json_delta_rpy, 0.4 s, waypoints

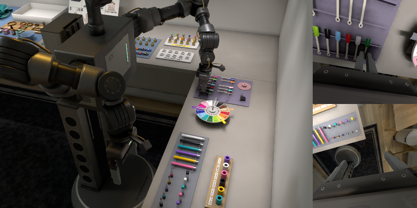R 369 -461 284, 0 0 -100, 0 -100 0, 110. L 440 338 30, 0 -1 -100, 3 -100 1, 10. Base. Camera 692 -995 1023, -29 72 -63, 94 34 -3

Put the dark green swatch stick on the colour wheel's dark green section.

{"right": {"position": {"x": 0.0, "y": -0.1, "z": 0.3}}, "left": {"position": {"x": 0.1, "y": 0.0, "z": -10.7}, "rotation": {"roll": 0.0, "pitch": 0.0, "yaw": 0.5}}}
